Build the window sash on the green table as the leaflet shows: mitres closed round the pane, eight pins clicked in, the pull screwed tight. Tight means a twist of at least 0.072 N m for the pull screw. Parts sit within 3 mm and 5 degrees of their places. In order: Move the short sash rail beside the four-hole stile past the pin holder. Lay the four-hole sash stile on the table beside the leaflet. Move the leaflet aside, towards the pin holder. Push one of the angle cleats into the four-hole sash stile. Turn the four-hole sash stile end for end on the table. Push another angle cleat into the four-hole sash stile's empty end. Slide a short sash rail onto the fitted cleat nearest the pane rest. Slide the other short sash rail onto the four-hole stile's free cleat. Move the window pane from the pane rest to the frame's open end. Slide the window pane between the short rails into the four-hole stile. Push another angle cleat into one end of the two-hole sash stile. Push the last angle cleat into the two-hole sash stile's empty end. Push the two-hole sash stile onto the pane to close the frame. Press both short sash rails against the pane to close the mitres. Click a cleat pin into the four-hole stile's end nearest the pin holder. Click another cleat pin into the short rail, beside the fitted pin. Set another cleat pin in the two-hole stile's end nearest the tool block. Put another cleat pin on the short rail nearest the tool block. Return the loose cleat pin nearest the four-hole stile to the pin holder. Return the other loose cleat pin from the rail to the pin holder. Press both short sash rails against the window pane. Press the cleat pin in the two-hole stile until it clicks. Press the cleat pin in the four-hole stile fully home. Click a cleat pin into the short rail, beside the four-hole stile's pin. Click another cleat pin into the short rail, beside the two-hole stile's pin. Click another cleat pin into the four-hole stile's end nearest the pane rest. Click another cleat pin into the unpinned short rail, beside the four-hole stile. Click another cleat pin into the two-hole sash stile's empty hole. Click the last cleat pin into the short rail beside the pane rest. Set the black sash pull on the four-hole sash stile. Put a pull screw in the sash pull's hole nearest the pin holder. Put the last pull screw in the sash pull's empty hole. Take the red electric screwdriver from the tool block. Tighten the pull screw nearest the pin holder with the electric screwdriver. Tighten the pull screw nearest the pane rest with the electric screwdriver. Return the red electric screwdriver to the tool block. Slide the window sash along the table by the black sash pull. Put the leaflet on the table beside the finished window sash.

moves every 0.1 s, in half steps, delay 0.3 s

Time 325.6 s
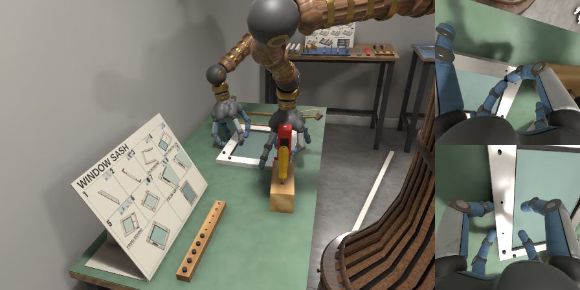C527 R512655564522597492541484410084t500448679i552500679m500552679r448500679e575538621 L558649517501600498564497423007t500513662i630500669m500486662r370500669e533521435

L500510500
L500504502
Rt500501500 L500502500
L500502500
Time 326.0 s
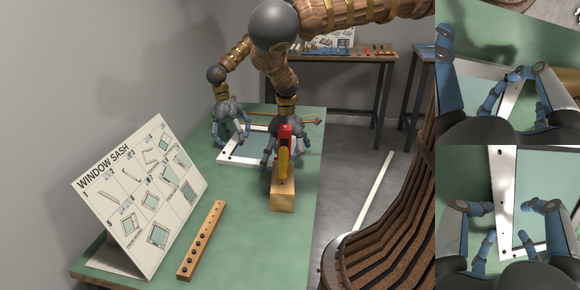C527 R512655564522597492541483410084t500448678i552500679m500552679r448500679e575538621 L558654517503600497564496423007t500513662i630500669m500486662r370500669e533525435

Rt500500501 L500502500
L500502500
L502502500
L504502500
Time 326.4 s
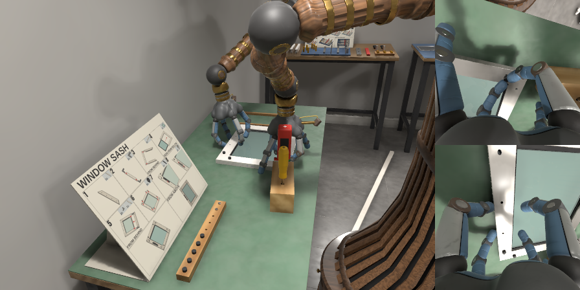C527 R512655564521597492541483410084t500448678i552500679m500552679r448500679e575538621 L557655517502600497564496423007t500512662i630500669m500486662r370500669e533526436

L504502500
L502504500i501500500m499503498r499500500
L502504500i500500501m499504498r500500501
Rt500501499 Lt500498499i498500502m500504498r502500502
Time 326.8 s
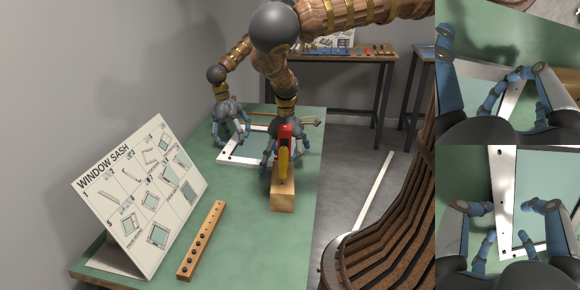C527 R512655564521597492541484410084t500448679i552500679m500552679r448500679e575538621 L557655517502600498564497423007t500512662i630500669m500486662r370500669e533526436

L502502500i496500502r504500503
Lm500505497r503500502
Li497500502r502500501
Li495500503
